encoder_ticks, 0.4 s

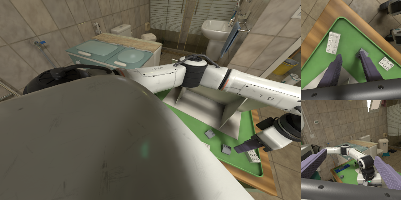R joints 55 51 -11 88 -40 88 -24, 435 -206 448, -3 100 -7, 94 1 -34, 128. L joints 81 3 -82 71 -102 94 -32, 490 -30 69, 0 1 -100, -99 16 0, 48. Torso joints 394. Base. Head 59 50. Camera 110 66 498, 33 55 -77, 86 -52 0
2677,2623,1923,3054,1589,3055,1770,128,2967,2079,1112,2858,893,3123,1686,48,394,0,0,2048,2718,2618

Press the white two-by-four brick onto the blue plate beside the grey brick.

2677,2623,1923,3055,1589,3054,1770,128,2984,1981,1102,2673,901,3095,1430,48,394,0,0,2048,2718,2618
